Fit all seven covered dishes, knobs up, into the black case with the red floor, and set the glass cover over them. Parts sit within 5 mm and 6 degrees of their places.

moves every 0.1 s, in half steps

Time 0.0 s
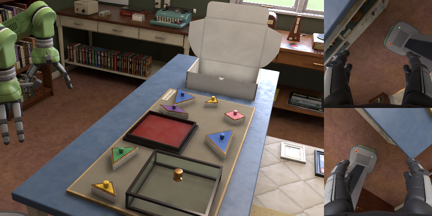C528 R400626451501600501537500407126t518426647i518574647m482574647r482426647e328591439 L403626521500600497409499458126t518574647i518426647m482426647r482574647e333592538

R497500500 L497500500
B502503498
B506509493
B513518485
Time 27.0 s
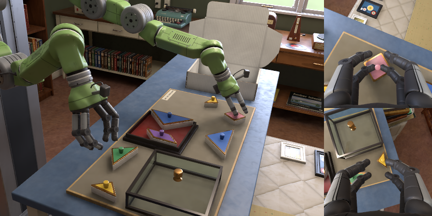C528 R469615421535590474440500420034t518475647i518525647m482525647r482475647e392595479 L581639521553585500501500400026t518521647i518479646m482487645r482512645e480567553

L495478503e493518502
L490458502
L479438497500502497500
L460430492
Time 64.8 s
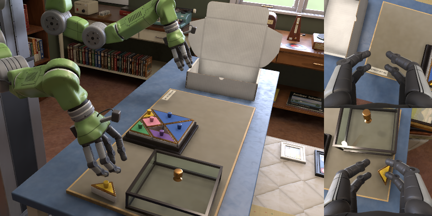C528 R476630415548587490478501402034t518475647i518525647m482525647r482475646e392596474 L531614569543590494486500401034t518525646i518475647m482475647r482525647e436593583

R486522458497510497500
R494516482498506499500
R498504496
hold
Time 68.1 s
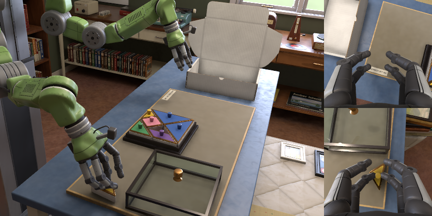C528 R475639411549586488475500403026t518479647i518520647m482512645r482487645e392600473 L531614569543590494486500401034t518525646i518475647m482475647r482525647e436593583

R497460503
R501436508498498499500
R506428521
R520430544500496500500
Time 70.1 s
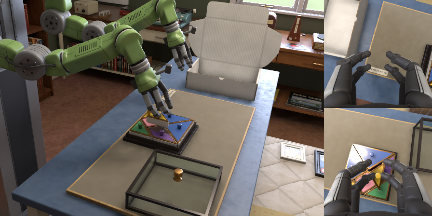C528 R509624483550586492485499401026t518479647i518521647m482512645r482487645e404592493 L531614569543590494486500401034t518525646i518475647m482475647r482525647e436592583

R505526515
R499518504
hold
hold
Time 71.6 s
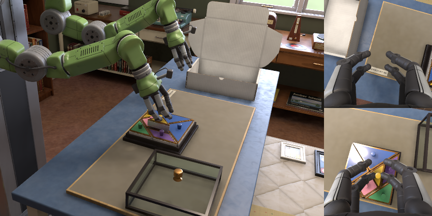C528 R510628483549587493485500401026t518479647i518521647m482512645r482487645e404594493 L531614569543590494486500401034t518525646i518475647m482475647r482525647e436592583

R498508499
R497508500
R497508500
R497510500
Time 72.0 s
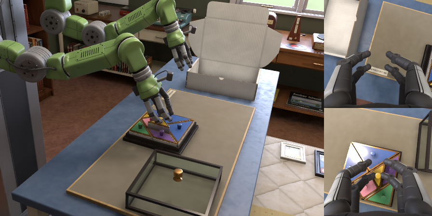C528 R510630483549587493485500401026t518479647i518521647m482512645r482487645e404594493 L531614569543590494486500401034t518525646i518475647m482475647r482525647e436592583

R497510500
R497510500
R497508500
R497510500
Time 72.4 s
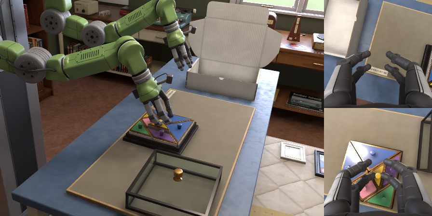C528 R510633483549587493485500401026t518479647i518521647m482512645r482487645e403595493 L531614569543590494486500401034t518525646i518475647m482475647r482525647e436592583

R497510500
R498508499
R498508499
R498508499
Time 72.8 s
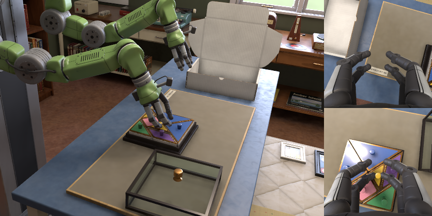C528 R510635483549587493485500401026t518479647i518521647m482512645r482487645e403596493 L531614569543590494486500401034t518525646i518475647m482475647r482525647e436592583

R497508500
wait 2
R497500500m500488495r500512495
R497502500m500496499r500504499
Rm500501500r500499500
Rt500498500i500502500m500501500r500499500
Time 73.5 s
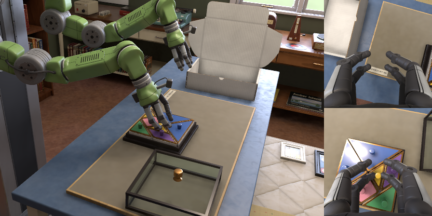C528 R510636483550587493485500401026t518479647i518521647m482514646r482487645e403596493 L531614569543590494486500401034t518525646i518475647m482475647r482525647e436592583

R497500500t500497500i500503500m500501500r500498500
R498492499t500496500i500504500m500502500r500498500
R498466496t500494500i500506500m500508500r500492500
R499442489t500494500i500506500m500513501r500488501
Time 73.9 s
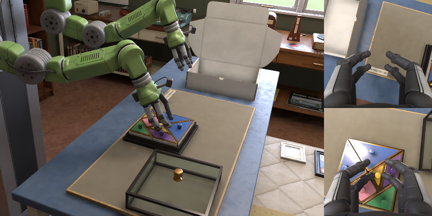C528 R510634483549587493485500401034t518474647i518524647m482517646r482483645e403596493 L531614569543590494486500401034t518525646i518475647m482475647r482525647e436592583

R504430461498498499500t500497500r500489501
R509436431t500499500m500508501r500492501
R513454408501496498500
R515472397501496498500
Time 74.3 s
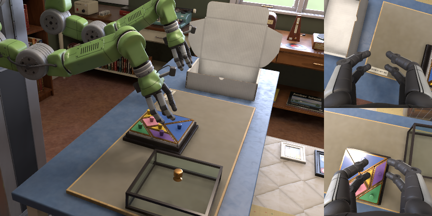C528 R512622471550586493487500401042t518471647i518529647m482528647r482472646e408590488 L531614569543590494486500401034t518525646i518475647m482475647r482525647e436592583

R516488392500496497500
R518494391
R515496391498498499500
R515496391498496499500
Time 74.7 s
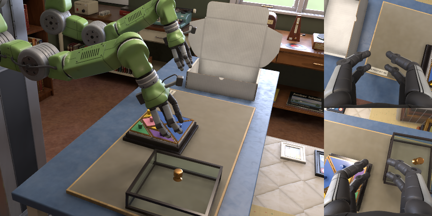C528 R516620451551586495489501401042t518471647i518529647m482528647r482472646e414586478 L531614569543590494486500401034t518525646i518475647m482475647r482525647e436592583

R515498394498496496500
R515500394
R515504397500498497500
R513506405498498499500
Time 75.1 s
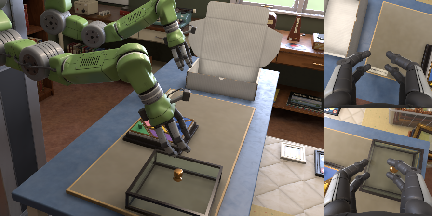C528 R520621426552585496492501400042t518471647i518529647m482528647r482472646e420581466 L531614569543590494486500401034t518525646i518475647m482475647r482525647e436592583

R511514430498498499500
R505518457
R500514482
R498504496
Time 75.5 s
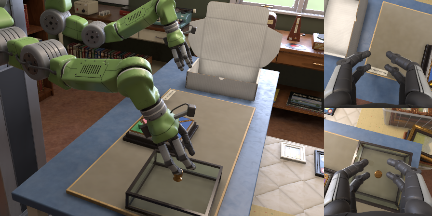C528 R521624415552585497493500400042t518471647i518529647m482528647r482472646e424577460 L531614569543590494486500401034t518525646i518475647m482475647r482525647e436592583

hold
R497498503498500499500
hold
hold
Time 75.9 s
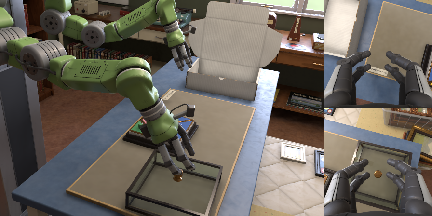C528 R521624415553585496493500400042t518471647i518529647m482528647r482472646e423578460 L531614569543590494486500401034t518525646i518475647m482475647r482525647e436592583

hold
R499498502
R499506502t500506500i500494500m500494500r500505500
R499522502t500511500i500488500m500488500r500511500
R497534503t500512500i500488500m500488500r500512500
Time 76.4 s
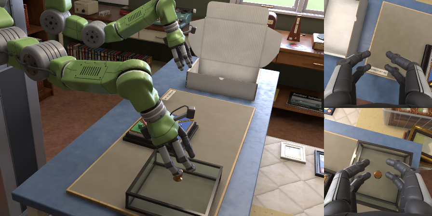C528 R522626415553585496493500400032t518476647i518524647m482524647r482476646e424579460 L531614569543590494486500401034t518525646i518475647m482475647r482525647e436592583

R499534502501502498500t500507498i500489497m500489497r500511497
R499524502t500501500i500498500m500498500r500501500
Rt500505499i500493498m500491498r500507498
R496504502t500514495i500481492m500478491r500521492
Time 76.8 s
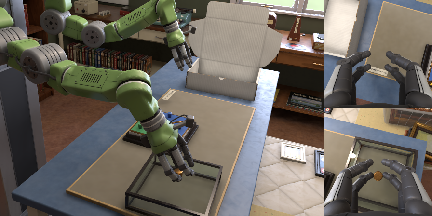C528 R522631416553584496492500400016t518483646i518516646m482518647r482481646e423581460 L531614569543590494486500401034t518525646i518475647m482475647r482525647e436592583

Rt500523489i500468483m500465482r500534483
Rt500496502i500506502m500499500r500502501
hold
Rt500483504i500514505m500484494r500515495
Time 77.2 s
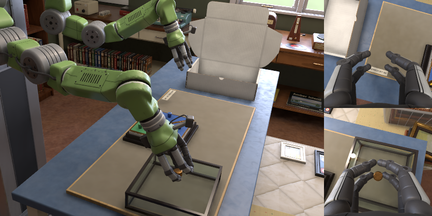C528 R522631416553584496492500400006t518488645i518510644m482518647r482482647e423581460 L531614569543590494486500401034t518525646i518475647m482475647r482525647e436592583

Rt500488501i500512502r500517493
Ri500510501r500516494
Rm500484494
hold
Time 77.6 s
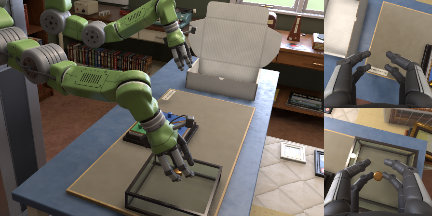C528 R522631416553585496492500400029t518476647i518521646m482517647r482483647e423581460 L531614569543590494486500401034t518525646i518475647m482475647r482525647e436592583

Ri500502500
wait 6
R497500503
hold
hold
hold
R499480502
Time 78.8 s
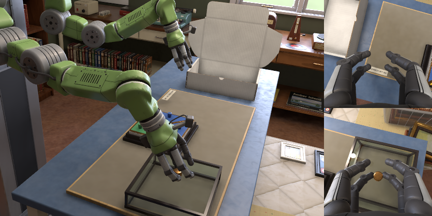C528 R521631416553585496492500400032t518476646i518524647m482517647r482483647e423581461 L531614569543590494486500401034t518525646i518475647m482475647r482525647e436592583

R499458504
R500432516
R494420532e500486513 Le503498500
R490424555e493494526
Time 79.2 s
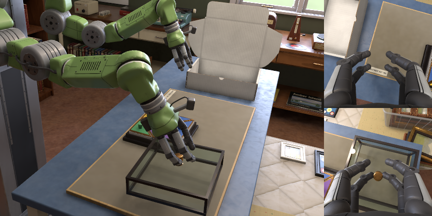C528 R521619420554584496492500400032t518476646i518524647m482517647r482483647e422579462 L531614569543590494486500401034t518525646i518475647m482475647r482525647e436592583

R487442573e490504536
R486462586500502500500
R488478590
R488488593
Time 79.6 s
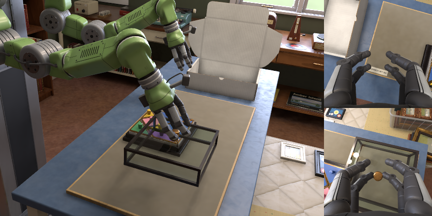C528 R519612437554584495491500400032t518476646i518524647m482517647r482482647e419581471 L531614569543590494486500401034t518525646i518475647m482475647r482525647e435592583

R487492595502502501500
R485496593
R485496593
R485496593
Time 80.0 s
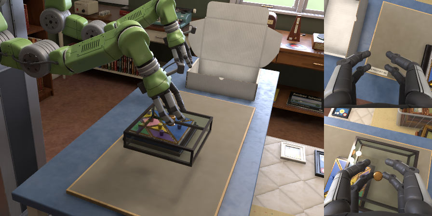C528 R517612454553584495490500401032t518476646i518524647m482517647r482482647e414585481 L531614569543590494486500401034t518525646i518475647m482475647r482525647e435592583

R487496592500502500500
R487498592
R485502590
R485506590
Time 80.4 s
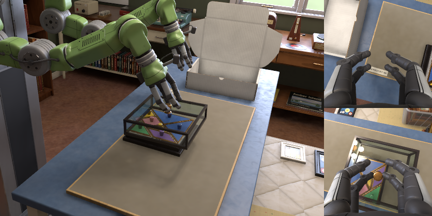C528 R514613475553584494489500401032t518476646i518524647m482517647r482482647e409587489 L531614569543590494486500401034t518525646i518475647m482475647r482525647e435592583

R485512588500502503500
R487522576
R490532557
R492536533
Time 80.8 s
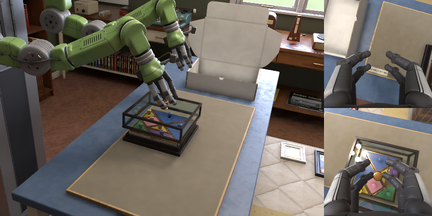C528 R513618489552585493487500401032t518476646i518524647m482517647r482482647e406589495 L531614569543590494486500401034t518525646i518475647m482475647r482525647e435592583

R497532513
R497516503
R496504499
hold
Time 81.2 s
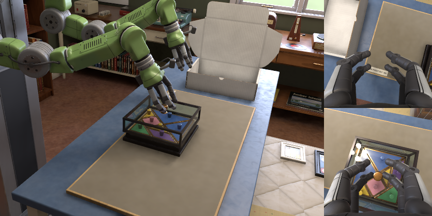C528 R513622490552585493488500401032t518476646i518524647m482517647r482482647e405591495 L531614569543590494486500401034t518525646i518475647m482475647r482525647e435592583

hold
hold
hold
hold
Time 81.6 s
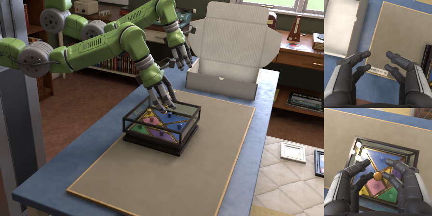C528 R513622490552585493488500401032t518476646i518524647m482517647r482482647e405591495 L531614569543590494486500401034t518525646i518475647m482475647r482525647e435592583

hold
hold
R497496497
R497498497502500501500
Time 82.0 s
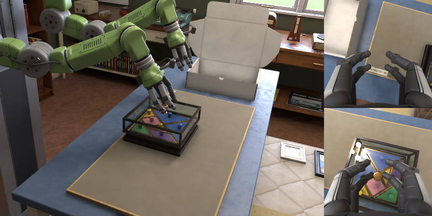C528 R513622490552585493488500401032t518476646i518524647m482517647r482482647e405591495 L531614569543590494486500401034t518525646i518475647m482475647r482525647e435592583

R498500499500500503500
R498504499
R497506500
R497508500
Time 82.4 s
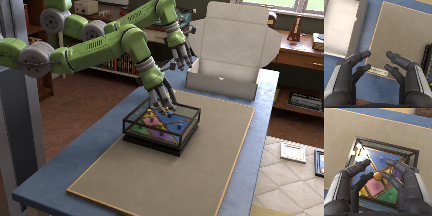C528 R513624490551586493488500401032t518476646i518524647m482517647r482482647e406591495 L531614569543590494486500401034t518525646i518475647m482475647r482525647e435592583

R497506500
R497506500
R496506499
R496506499
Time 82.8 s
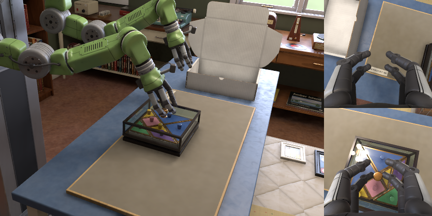C528 R513626490551586493488500401032t518476646i518524647m482517647r482482647e406592495 L531614569543590494486500401034t518525646i518475647m482475647r482525647e435592583

R497506500
R497506500
R497504500
hold
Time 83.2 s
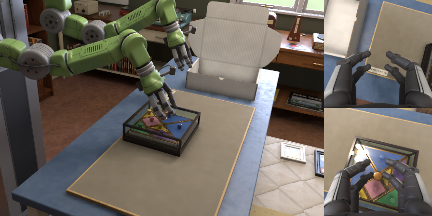C528 R513628490551585493488500401032t518476646i518524647m482517647r482482647e405593495 L531614569543590494486500401034t518525646i518475647m482475647r482525647e435592583

hold
R497500500m500488496r500512496
Rm500496499r500504499
Rm500501500r500499500
Rt500498500i500502500m500501500r500499500
Rt500497500i500503500m500502500r500498500
R497492500t500496500i500504500m500502500r500498500
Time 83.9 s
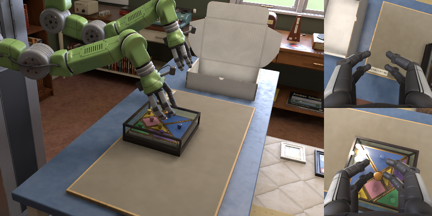C528 R513628490551586493488500401035t518474646i518526647m482519647r482481647e405593495 L531614569543590494486500401034t518525646i518475647m482475647r482525647e435592583

R494472500t500494500i500506500m500507500r500493500
R492446501t500490500i500510500m500515499r500485499e504488498
R477426502t500489500i500511500m500517499r500483499e500484500
R463416503t500493500i500507500 Le504506498
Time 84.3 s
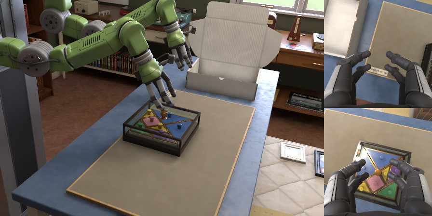C528 R510616490552585493488500401057t518463647i518536647m482533647r482466647e406590495 L531614569543590494486500401034t518525646i518475647m482475647r482525647e435592583

R448420505t500498500m500507500
R439436506
R445450505e476500500 Le503498500
R458466503
